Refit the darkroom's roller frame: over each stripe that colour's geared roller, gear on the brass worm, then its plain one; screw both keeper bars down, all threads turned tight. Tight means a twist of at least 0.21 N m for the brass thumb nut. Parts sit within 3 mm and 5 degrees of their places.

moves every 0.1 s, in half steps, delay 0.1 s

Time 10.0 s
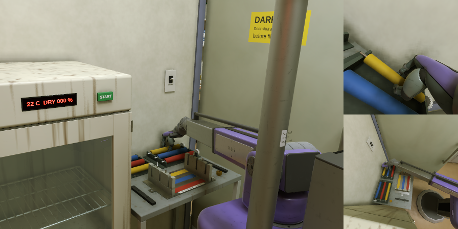C515 R498660640489598514439483577022t515527622i524565623m507565622r492530574l483531565e529612590

R509442454514500512500r500499496l501499496
R515450421520500518500r500499496l501500497
R516458395523500518500r500499496
R516466385519500516500i499488497r500499496l500501498
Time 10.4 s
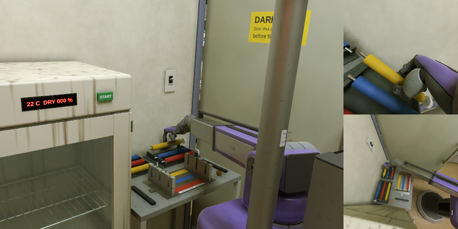C515 R499649630481595523441470575022t515527622i523564623m507565622r492529570l484530560e533606579

R516468381514500512500
R517468382507498507500t503522492m499491497r500500496l500501498
R515466384
R514466382
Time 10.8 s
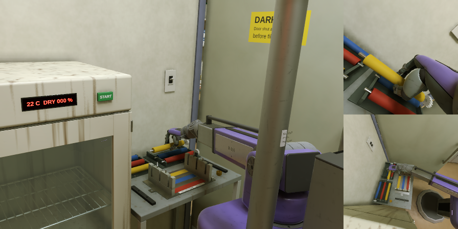C515 R502643607475591532443460571022t515527622i524564623m506565622r492528566l483531558e539605553

R514466382496500498500
R514468382r500501498
R514468385496500498500
R512486403
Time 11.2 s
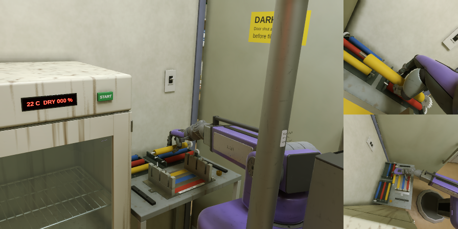C515 R504637584475592531443461572022t515527622i524564623m506565623r492529565l483531557e542599530

R508512433
R506526464500500500500
R502518486
hold
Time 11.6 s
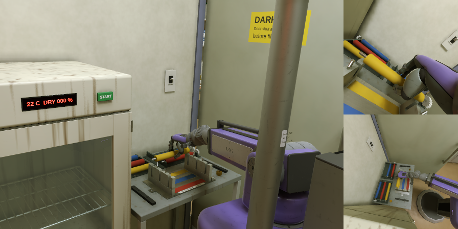C515 R506639572476592531443461572022t515527622i524564623m506565623r492529565l483531557e544599516

hold
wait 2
R503506498
R506516498502500499500
R506524498
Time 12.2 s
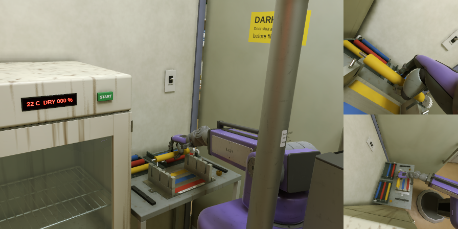C515 R506640572476592530443461572022t515527622i524564623m506565623r492529565l483531557e544600515

R502526499
R502532499
R502538499
R502546499
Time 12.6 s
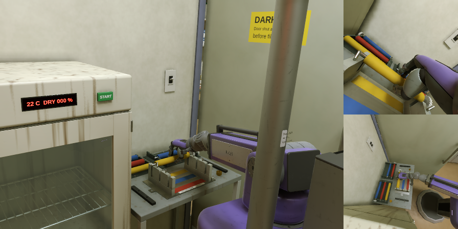C515 R506646572476592531442461572022t515527622i524564623m506565623r492529565l483531557e544605515

R502550499
R502542499
R503530498
R502514499
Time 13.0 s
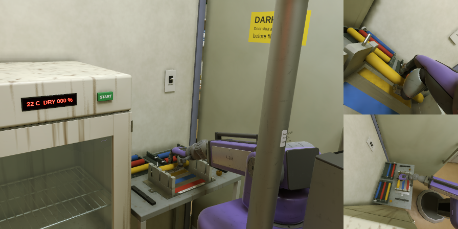C515 R506656572476592531443461572022t516527622i524565623m506565623r492529565l483531557e544613516

R502504499
hold
R502496499500502500500
hold
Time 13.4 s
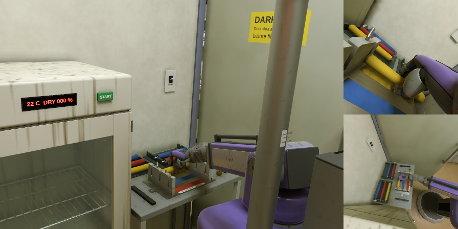C515 R506658572476592531442461572022t516528622i524565623m506565623r492529565l483531557e544614516

hold
hold
R502498499499500498500t501511497i499493499m500495498
Rt499500500i499500500m499500500r500500499
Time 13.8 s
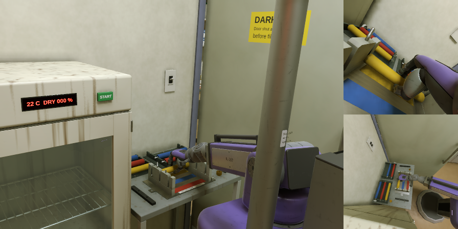C515 R506657572477592531443461572022t516528622i524565623m506565623r492529565l483531557e544614516

R502498499496500498500t500499500i500501500m500501500r500501500
Rr499500500
R502498499496500498500t500500499i500501500m500501500r500500499
R502498499496500498500t500499500i500502500m500501500r500500499
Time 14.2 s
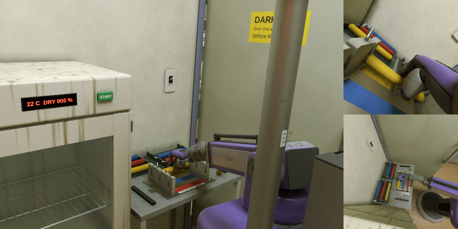C515 R506658572478593530442463573026t516525622i524567623m506567623r492529565l483531557e543613516

Rt500495500i500506500m500505500r500500501l500500501
R502498499499500498500i500507499m500505500r499501506l500500502
R502492499499500498500t500497500i500505499r499501507l500500509
R502484496t499500500i500502499m500502500r500501504l500499508
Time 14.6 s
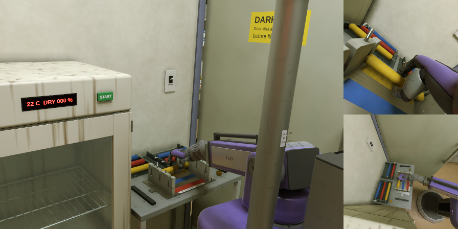C515 R506657572480594528442466574036t515521622i524573623m506572623r492530570l483531560e543612517

R507474493t500501500r500501503l499501509
R506468491r500501503
R491460491501500502500l500502505
R468456493504500502500r499501503
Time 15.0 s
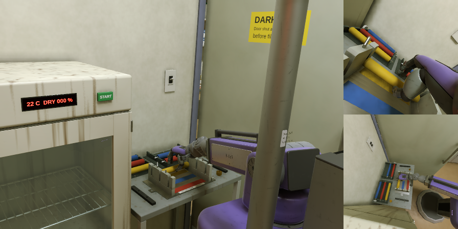C515 R507652570480594528442466574036t515522622i524574623m506573623r492531574l482531568e544609516

R437456494507500503500
R411458492508500501500r500500502l500501502
R393456491508500501500
R387458490
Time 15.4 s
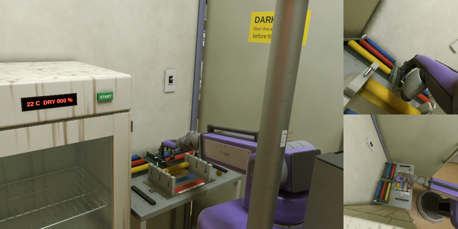C515 R490643569479592532442462572036t515522622i524574623m506573623r491532578l481532570e530602513

R387460490
R388470491498498501500l501500500
R401504492497498502500
R420542495494498502500
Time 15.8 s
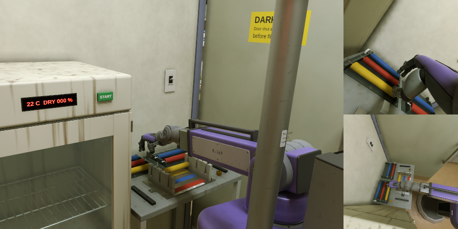C515 R471637568479592532442462572036t515522622i524574623m506573623r492532578l482533570e516598513

R453564496492498503500
R482560498
R500538500497500502500
hold
